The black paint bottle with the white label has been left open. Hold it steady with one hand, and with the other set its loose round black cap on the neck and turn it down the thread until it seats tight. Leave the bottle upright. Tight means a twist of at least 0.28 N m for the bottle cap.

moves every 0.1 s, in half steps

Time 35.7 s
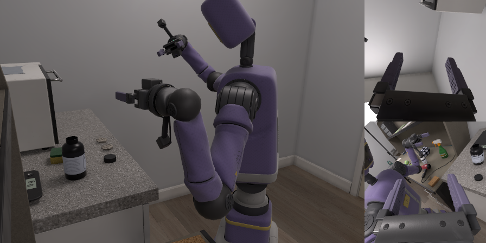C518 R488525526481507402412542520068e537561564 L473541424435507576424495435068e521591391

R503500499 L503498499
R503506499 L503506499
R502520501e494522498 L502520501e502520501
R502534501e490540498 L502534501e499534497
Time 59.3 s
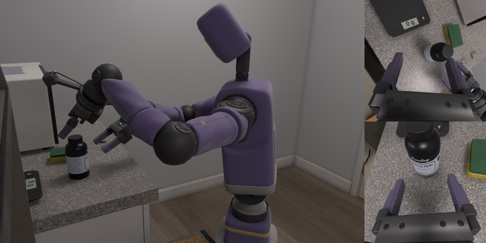C518 R440591462429548449441500581068e507586528 L431564428435571529508469595068e501555383

R517478513506500489500
hold
hold
hold
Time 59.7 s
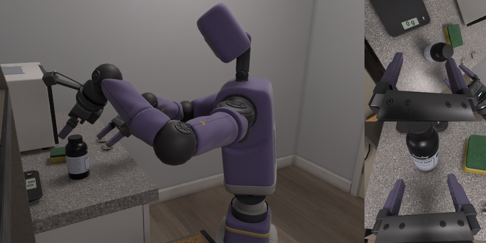C518 R441588464432553450441500581068e506583529 L431564428435571529508469595068e501555383

hold
hold
R502498501
hold
R502498501
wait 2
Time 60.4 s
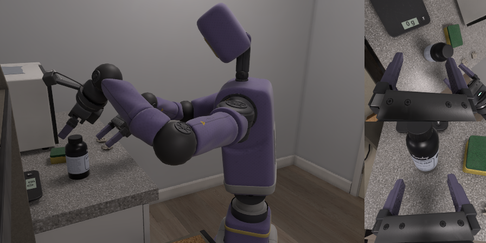C518 R441588463432553450441500581068e506583529 L431564428435571529508469595068e501555383

hold
hold
hold
hold
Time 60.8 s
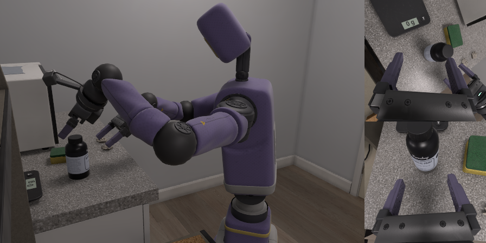C518 R441588463432553450441500581068e506583529 L431564428435571529508469595068e501555383

done
